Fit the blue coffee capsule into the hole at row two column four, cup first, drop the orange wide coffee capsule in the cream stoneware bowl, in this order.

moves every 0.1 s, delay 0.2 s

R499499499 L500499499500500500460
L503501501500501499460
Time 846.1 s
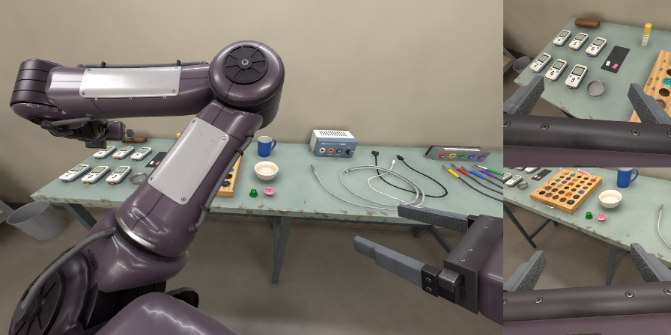C537 R552559288457550575587501549110e622566191 L394558365452550572588528539110e500515312

L509504504499503499460
R500500499 L516508507497505498460
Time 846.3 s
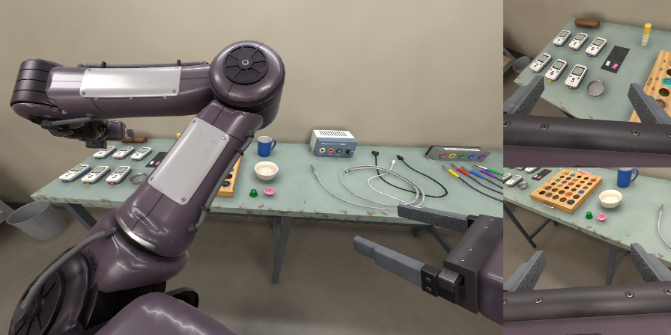C537 R551559288457550575587501549110e622566191 L394558366453550573588527538104e500515312

L523512511496507497460
L530514515497508496467
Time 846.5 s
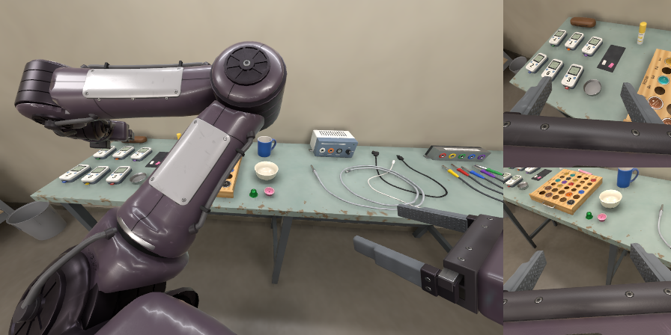C537 R552559288457550575587501549110e622566191 L398560367456552573590527534076e501515311

L535517518497508496500
L539519519496508496500
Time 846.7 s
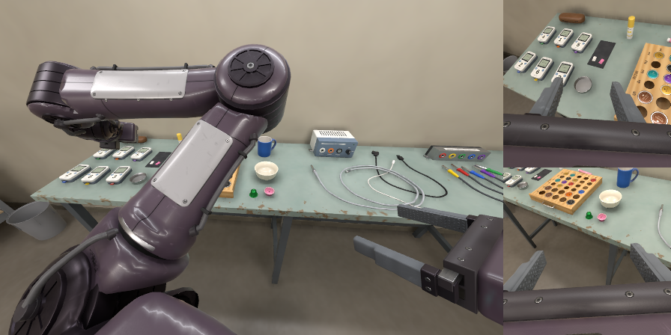C537 R552559288457550575587501549110e622566191 L404563371462555574593525528047e503516311

L540519520496508497500
L540519520497508497500e515511492
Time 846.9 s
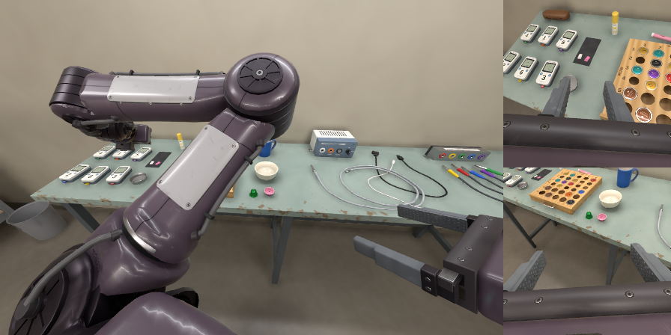C537 R552559288457550575587501549110e622566191 L413568375469559575595523522043e506519309

L540520520497508496500
L540519519496508496500
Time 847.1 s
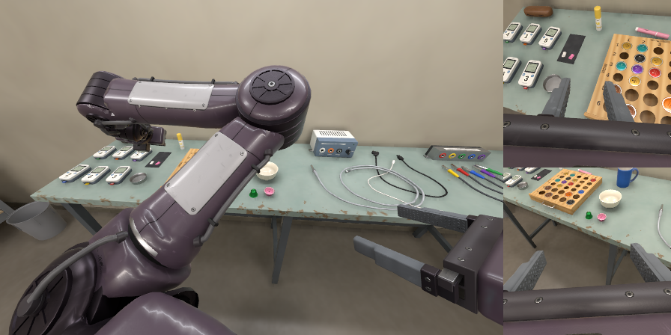C537 R552559288457550575587501549110e622566191 L420571379473561575596523517043e508521308

L540520520496509496500
L540520520497508496500
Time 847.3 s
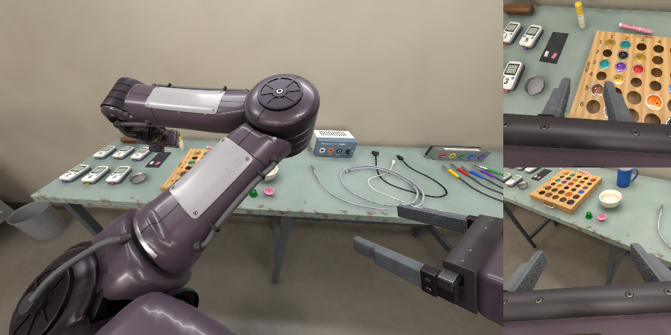C537 R552559288457550575587501549110e622566191 L431577385481564574598519509043e513524306

R499499499 L539521520497508497500
L538523519496508497500
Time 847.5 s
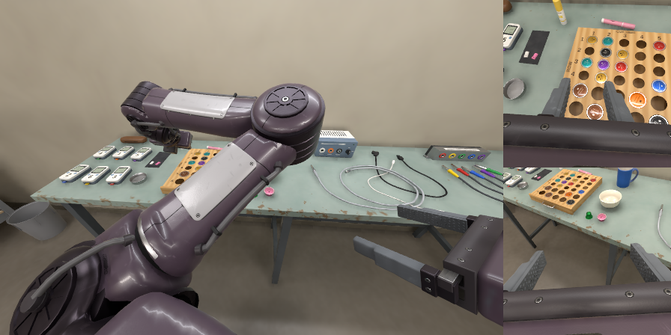C537 R552559288457550575587501549110e622566191 L440581389487567573599516502043e515527305

L538524518496508496500e503508501
L537526518497508496500e502508502
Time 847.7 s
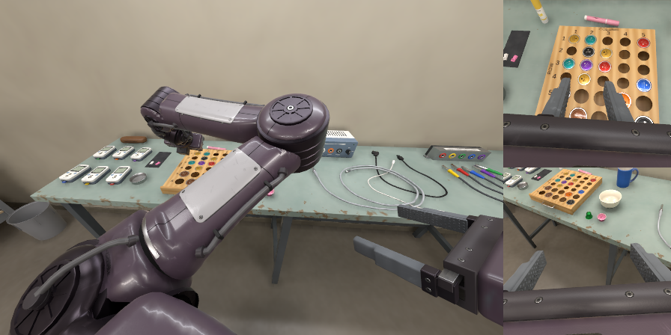C537 R551559288457550575587501549110e622566191 L449587394493569572599514495043e516530305

L535528518497508496500
L533529517497508497500
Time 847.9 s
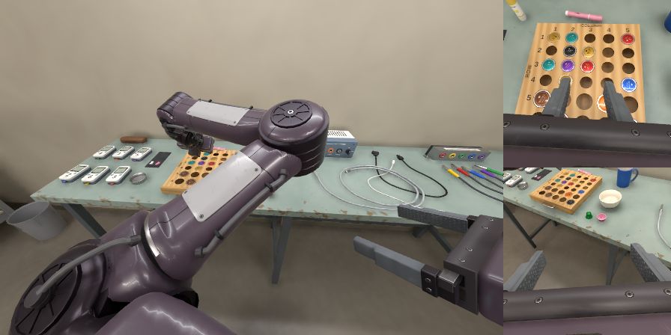C537 R551559288457550575587501549110e622566191 L458592398500571570599511489043e516531306

L530530515497508497500
L526529512496508496500
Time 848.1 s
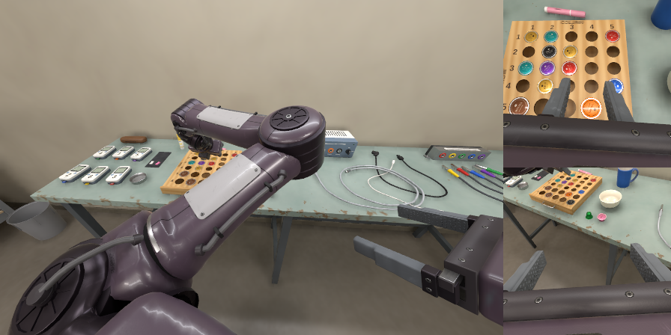C537 R551559288457550575587501549110e622566191 L466599402506573568598509483043e517534307

L520524510496508496500
L514519507497507496500
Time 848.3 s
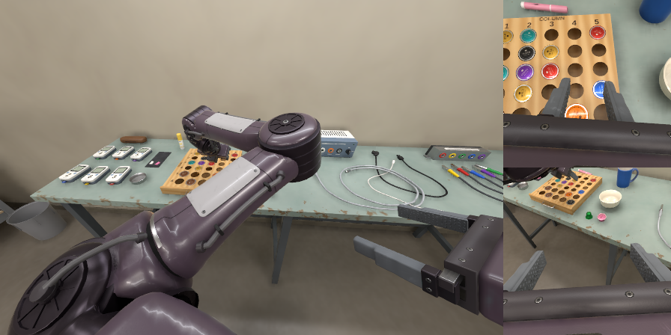C537 R551559288457550575587501549110e622566190 L470604404510574566597506478043e516536308

L509514504498506497500
L505507502499504499500
